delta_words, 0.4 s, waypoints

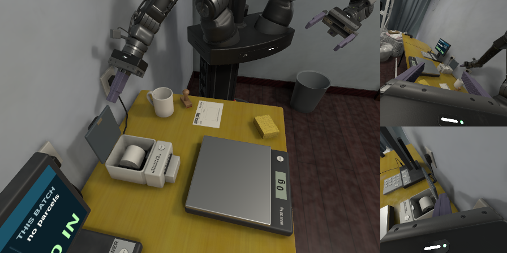R -249 452 556, -43 62 -66, -84 -1 54, 0. L 444 353 754, -75 7 -65, -64 -31 70, 110. Camera 645, -1 72 69, 100 1 0

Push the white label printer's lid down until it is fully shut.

R left 16 up 6 away 3 tipnear 3 cw 3 tipleft 1 L tipaway 0
